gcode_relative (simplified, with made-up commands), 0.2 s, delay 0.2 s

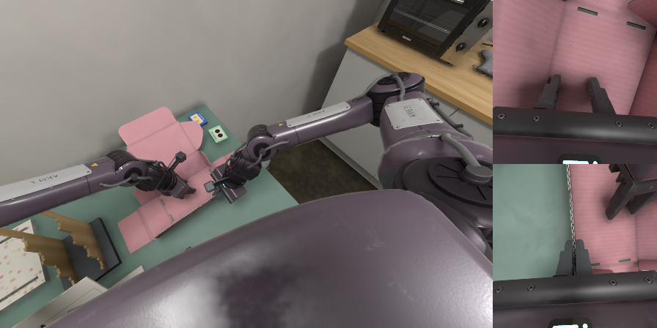R 373 -46 881, 15 44 -88, 95 19 26, 3. L 467 37 837, 13 -32 -94, -93 -36 0, 40. Base. Head -26 60. Camera 111 -29 1515, 45 -22 -87, -43 -90 0

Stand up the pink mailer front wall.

T1 G91 G1 X1.0 Y-0.7 Z-0.7 A0.0 B0.0 C0.0 S1.4
T2 G91 G1 X-0.8 Y-1.6 Z17.6 A0.0 B0.0 C0.0 S39.9
M100 (base) -0.1 -0.1 0.0
